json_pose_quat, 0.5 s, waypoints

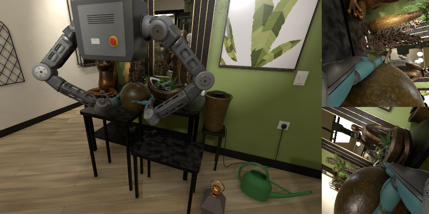R 158 -59 840, 27 94 20, 96 -28 1, 96, tips 15 -37 106, 23 134 104, 3 138 103, -13 135 101. L 187 40 836, 56 -79 27, -81 -45 38, 23, tips 71 -86 87, 31 -119 115, 5 -129 122, -21 -124 115. Base. Camera -720 -532 1168, 87 32 -37, 35 -94 2
{"right": {"position": [0.158, -0.059, 0.840], "rotation": [0.464, -0.504, -0.382, -0.620], "gripper": 0.096, "thumb": [0.015, -0.037, 0.106], "index": [0.023, 0.134, 0.104], "middle": [0.003, 0.138, 0.103], "ring": [-0.013, 0.135, 0.101]}, "left": {"position": [0.187, 0.040, 0.836], "rotation": [0.499, 0.583, -0.165, 0.620], "gripper": 0.023, "thumb": [0.071, -0.086, 0.087], "index": [0.031, -0.119, 0.115], "middle": [0.005, -0.129, 0.122], "ring": [-0.021, -0.124, 0.115]}, "base": [0.000, 0.000, 0.000]}

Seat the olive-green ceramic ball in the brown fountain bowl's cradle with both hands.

{"right": {"position": [0.162, -0.049, 0.845], "rotation": [0.472, -0.497, -0.382, -0.620], "thumb": [0.015, -0.032, 0.109], "index": [0.021, 0.126, 0.109], "middle": [0.004, 0.128, 0.109], "ring": [-0.012, 0.130, 0.105]}, "left": {"position": [0.184, 0.027, 0.842], "rotation": [0.512, 0.575, -0.168, 0.615], "gripper": 0.006, "thumb": [0.066, -0.088, 0.087], "index": [0.027, -0.110, 0.120], "middle": [0.005, -0.117, 0.128], "ring": [-0.014, -0.094, 0.125]}, "base": [-0.002, -0.143, 0.015]}
